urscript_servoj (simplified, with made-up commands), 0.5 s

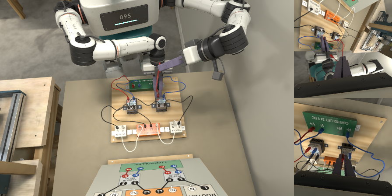R joints 107 -8 -106 101 -105 86 -58, 427 72 97, 53 -11 -84, 19 98 -1, 10. L joints 102 36 -72 77 -43 98 -108, 434 78 344, -31 -64 -71, 36 -77 53, 2. Torso joints 306. Base. Camera 790 -64 930, -39 9 -91, 26 97 -2
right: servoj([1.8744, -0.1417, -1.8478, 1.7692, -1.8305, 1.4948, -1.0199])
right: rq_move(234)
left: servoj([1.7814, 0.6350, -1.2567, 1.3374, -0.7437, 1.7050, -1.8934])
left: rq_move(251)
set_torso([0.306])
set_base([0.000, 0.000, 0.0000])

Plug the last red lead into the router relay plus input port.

right: servoj([1.8531, -0.1483, -1.8730, 1.7685, -1.8540, 1.4797, -1.0036])
right: rq_move(255)
left: servoj([1.7814, 0.6333, -1.2571, 1.3339, -0.7439, 1.7062, -1.8945])
left: rq_move(248)
set_base([0.000, 0.000, 0.0005])
